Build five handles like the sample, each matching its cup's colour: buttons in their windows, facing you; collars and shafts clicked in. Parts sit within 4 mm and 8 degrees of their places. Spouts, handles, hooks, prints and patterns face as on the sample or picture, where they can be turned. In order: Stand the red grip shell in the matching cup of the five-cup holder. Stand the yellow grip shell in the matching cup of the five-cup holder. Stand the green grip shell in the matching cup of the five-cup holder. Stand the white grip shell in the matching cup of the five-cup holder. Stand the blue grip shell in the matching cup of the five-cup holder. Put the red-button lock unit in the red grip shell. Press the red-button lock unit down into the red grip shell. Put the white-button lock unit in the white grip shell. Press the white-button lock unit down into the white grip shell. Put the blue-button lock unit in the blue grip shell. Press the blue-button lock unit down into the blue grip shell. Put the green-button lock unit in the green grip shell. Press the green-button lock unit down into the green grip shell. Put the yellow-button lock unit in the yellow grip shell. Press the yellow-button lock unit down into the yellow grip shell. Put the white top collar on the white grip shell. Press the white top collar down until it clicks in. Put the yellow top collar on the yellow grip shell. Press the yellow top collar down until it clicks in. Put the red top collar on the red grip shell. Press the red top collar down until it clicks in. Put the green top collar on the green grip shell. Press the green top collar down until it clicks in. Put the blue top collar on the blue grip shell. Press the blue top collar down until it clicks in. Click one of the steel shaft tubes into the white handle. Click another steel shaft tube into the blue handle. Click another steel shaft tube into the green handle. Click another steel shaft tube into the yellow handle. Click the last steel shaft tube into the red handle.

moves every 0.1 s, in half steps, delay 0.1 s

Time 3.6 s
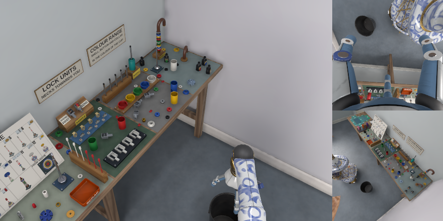C546 R567795419500600500415500447142t500418647i571541647m429541647e561738338

hold
R500498500
R500492500e500492500
R500482500e500482500
R500474500e500472500
R500468500e500466500
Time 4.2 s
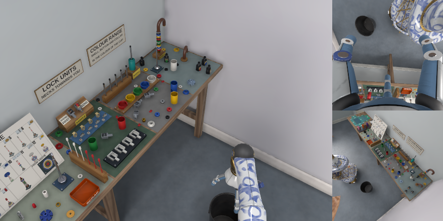C546 R567793419500600500415500447142t500418647i571541647m429541647e561736338

R500460500e500462500
R500452500e500460500
R500450500e500458500
R500452500e500458500
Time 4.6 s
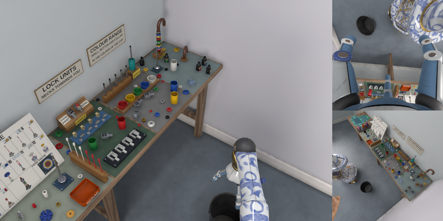C546 R567784419500600500415500447142t500418647i571541647m429541647e561728339

R500458500e500458500
R500460500e500458500
R500460500e500458500
R500458502e500458500
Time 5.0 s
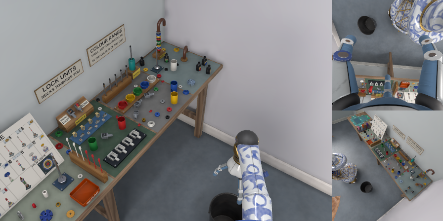C546 R567774419500600500415500447142t500418647i571541647m429541647e561719339

R500456502e500458500
R500458500e500458500
R500458500e500458500
R500460500e500458500
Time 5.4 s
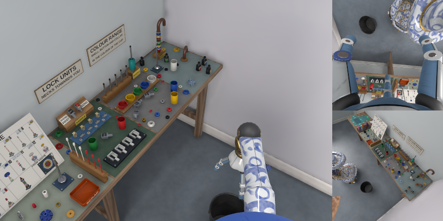C546 R567764419500600500415500447142t500418647i571541647m429541647e561708339

R500458500e500458500
R500458500e500458500
R500458500e500458500
R500460500e500458500
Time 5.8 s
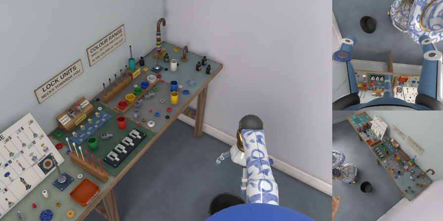C546 R567756419500600500415500447142t500418647i571541647m429541647e561701339

R500458500e500458500
R500456500e500458500
R500456500e500458500
R500458500e500458500
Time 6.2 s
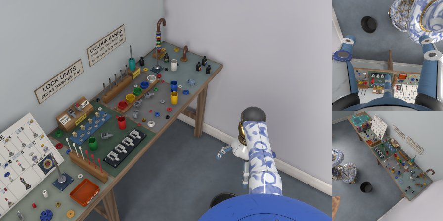C546 R567747419500600500415500447142t500418647i571541647m429541647e561691339

R500458500e500458500
R500460500e500458500
R500460500e500458500
R500458500e500458500
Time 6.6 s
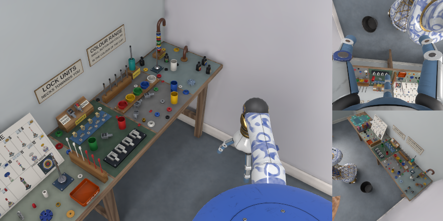C546 R567737419500600500415500447142t500418647i571541647m429541647e561680339

R500456500e500458500
R500458500e500458500
R500460500e500458500
R500464500e500458500
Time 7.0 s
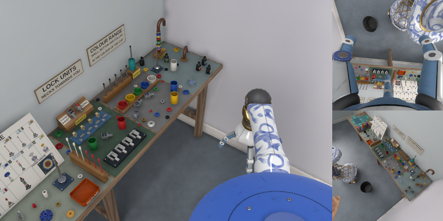C546 R567728419500600500415500447142t500418647i571541647m429541647e561673339

R500470500e500460500
R500478500e500470500
R500488500e500486500
hold
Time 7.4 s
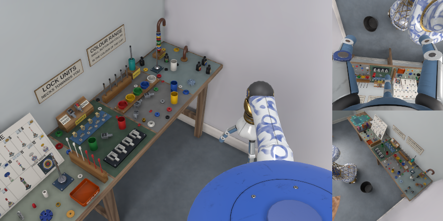C546 R567722419500600500415500447142t500418647i571541647m429541647e561665338

hold
hold
B503499501
B508498504
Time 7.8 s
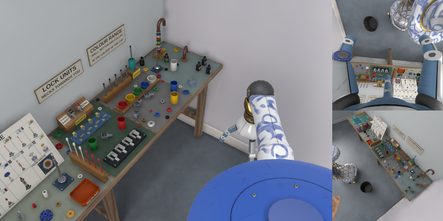C546 R567721419500600500415500447142t500418647i571541647m429541647e561665339

B513497506
B517496508
B521495509
B525494511
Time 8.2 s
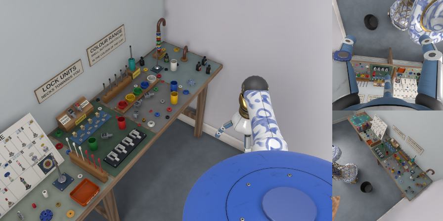C546 R563721425500600500416500446142t500418647i571541647m429541647e559665343

B530493513
B534492515
B537491516
B539490518
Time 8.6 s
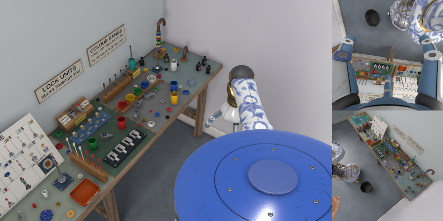C546 R555721438500600500418500442142t500418647i571541647m429541647e555665356

B542490519
B545489520
B548489521
B549489522
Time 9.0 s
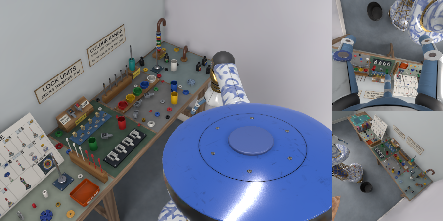C546 R543721456500600500422500438142t500418647i571541647m429541647e548665373

B550489522
B551488522
B552488523
B552488523
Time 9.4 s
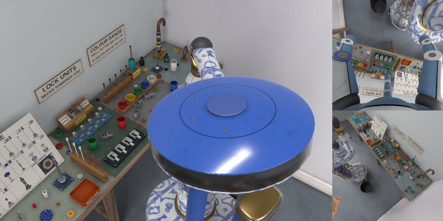C546 R527721476500600500426500432142t500418647i571541647m429541647e538665393

B552488523
B551488523
B550488522
B548489521
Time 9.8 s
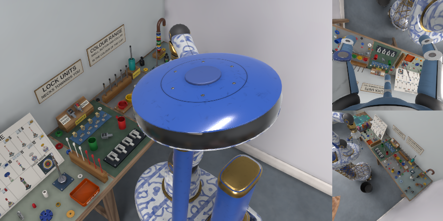C546 R510721495500600500431500427142t500418647i571541647m429541647e526665413

B546489520
B544490520
B541490519
B538491517
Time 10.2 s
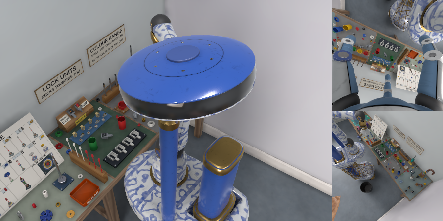C546 R494721511500600500436500423142t500418647i571541647m429541647e515665431

B535491515
B531492514
B527493512
B523495510
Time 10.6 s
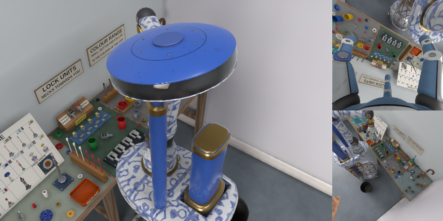C546 R480722523501600500440500420142t500418647i571541647m429541647e504665446

B519496509
B515496507
B511497505
B506499502
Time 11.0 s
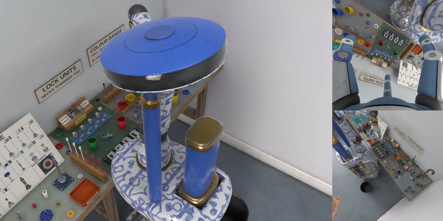C546 R474721528501600500441500419142t500418647i571541647m429541647e499665451

hold
hold
hold
hold
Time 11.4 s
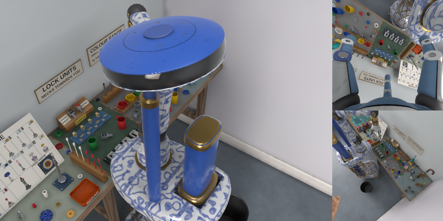C546 R473721528500600500441500419142t500418647i571541647m429541647e499665452

hold
hold
R499506502500498500500t500502500i498499500m502499500
R495518503500496500500t500508500i493496500m507496500
R485540508500492500500t500512500i490494500m510494500
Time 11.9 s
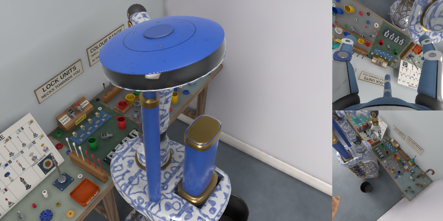C546 R473723528501600500442500418142t500420647i569540647m431540647e498664452

R479562513500488500500t500511500i491495500m509495500
R472582519500484500500t500508500i491495500m509495500
R468594520500480500500t500506500i491495500m509495500
R466598521502480501500t500505500i491495500m509495500
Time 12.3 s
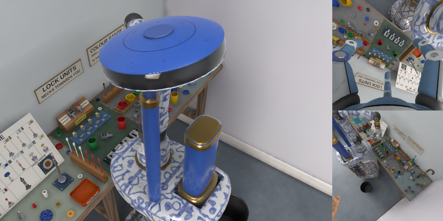C546 R469735531501600499449500414119t500432647i558534647m442534647e496664456

R466598521502480501500t500506500i491495500m509495500
R466598521502480501500t500507500i491495500m509495500
R466598521502480501500t500507500i491495500m509494500
R466598521502480501500t500508500i490494500m510494500
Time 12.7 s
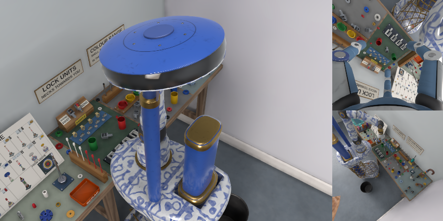C546 R462756535501600499463500407097t500440647i547527647m453527647e487663465

R466598522502480501500t500508500i490494500m510494500
R466598522502480500500t500508500i490494500m510494500
R466600521502480500500t500508500i495497500m505497500
R466600521500480502500t500510500i495497500m505497500
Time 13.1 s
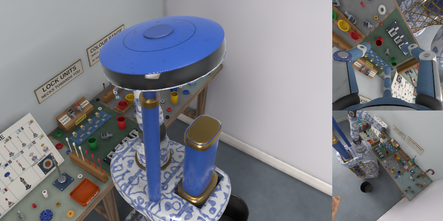C546 R453781541501600500480500402069t500451647i535520647m465520647e469668482

R468598522500480502500t500512499i496498499m504498499
R468598522502480501500t500503499i494496498m507496498e460544575
R468598520502480501500t500511497i483490494m517490494e478546581
R469590518502482501500t500504500i500500501m500500501e488548579
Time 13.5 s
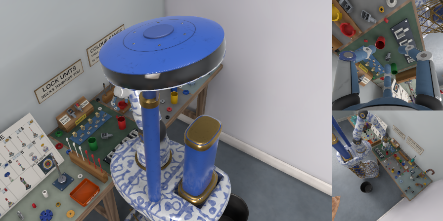C546 R447800545501600499493499400056t500462646i530517646m470517646e461675495

R473580515500486502500t500509498i493496498m506497498e492546570
R478562511501488504500t500499501i508505502m492505502e499540554
R486544510503492503500t500498501e503528536
R493524506502496501500e503516522
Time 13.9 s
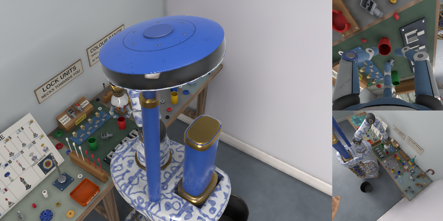C546 R441818548500600499505499400044t500468645i525515645m475515645e459686512

R496510501m497502501e505508511
R500504500
hold
hold
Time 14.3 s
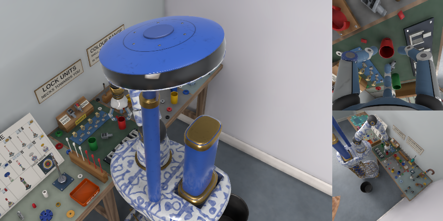C546 R441821549500600500506500400053t500466646i530517646m470517646e459687513

hold
hold
R496510501
R493520504
R495528503e499520523
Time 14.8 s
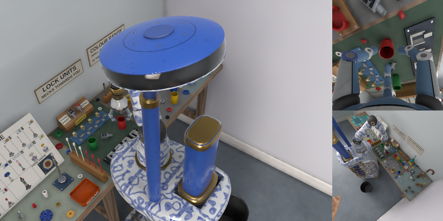C546 R440823549500600500506500400053t500466646i530517646m470517646e458689514

R498530500
R500526500
R498516500
R500508500
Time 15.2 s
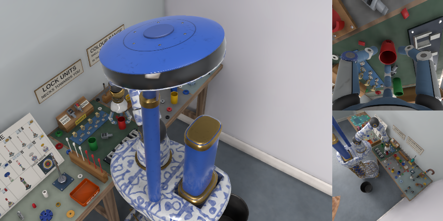C546 R439828549500600500506500400053t500466646i530517646m470517646e458692518

hold
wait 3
Rt500504500i496498500m504498500
Ri492495500
Rt500504500i495497500m504497500
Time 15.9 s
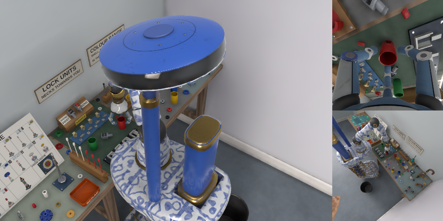C546 R440829549500600500506500400049t500468646i528516646m472517647e458693518

Rt500504500i497498500m504497500
Rt500504500i497498500m504498500
Rt500500501i500500501m501500500
Rt500503499i496497498m504498498
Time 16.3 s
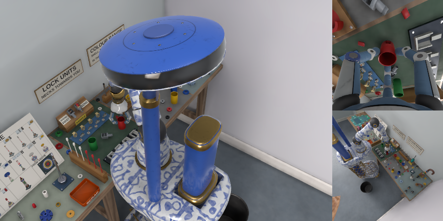C546 R440829549500600500506500400039t500472647i524514646m476514647e458693518

Rt500506498i491495497m508495497
Rt500508497i489494496m511494496
hold
R500498500
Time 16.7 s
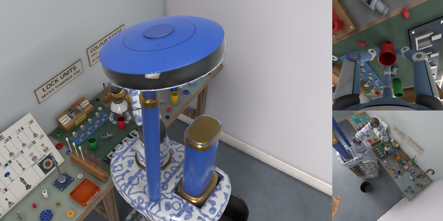C546 R440829549500600500506500400037t500473646i522513646m477513646e458693518

R500492500
R500480502500502500500i491495496
R499462506500506500500
R499454523498520500500
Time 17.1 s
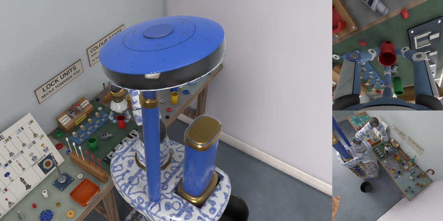C546 R440824550500600500504500400037t500473646i522513646m477513646e459690516

R497456548498540500500
R496468569500556500500
R496480579500564500500
R497488581500566500500
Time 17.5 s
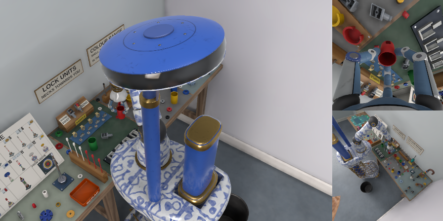C546 R439817563500600500466500406037t500473646i522513646m477513646e459691517

R495492583500566500500
R496498577500564500500e474540521
R496502571502558500500
R497504556502546500500
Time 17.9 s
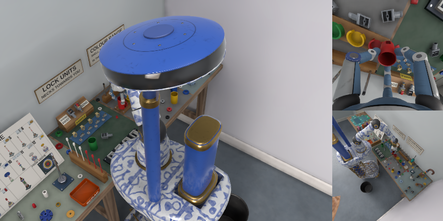C546 R438816578500600499430499428037t500473646i522513646m477513646e456697521

R498508542502534500500
R500510527502522500500
R499508513500510500500
R499504504500504502500
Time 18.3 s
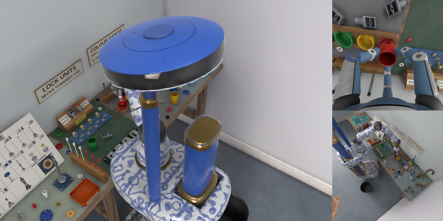C546 R438818586500600500416500446037t500473646i522513646m477513646e453704525

hold
hold
hold
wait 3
R500504502
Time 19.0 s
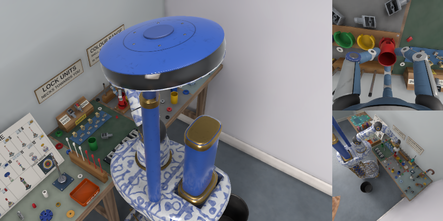C546 R438818586500600500415500447037t500473646i522513646m477513646e453704525

R500508502501502498500
R502510501
R500508500500500500500
R500508500
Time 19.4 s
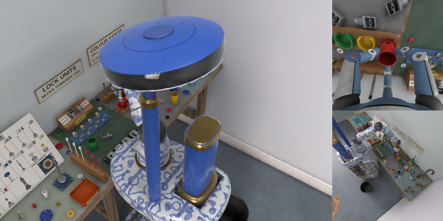C546 R438820587501600501415501448037t500473646i522513646m477513646e452705525

R500510500
R500512500
R500510500
R500510500
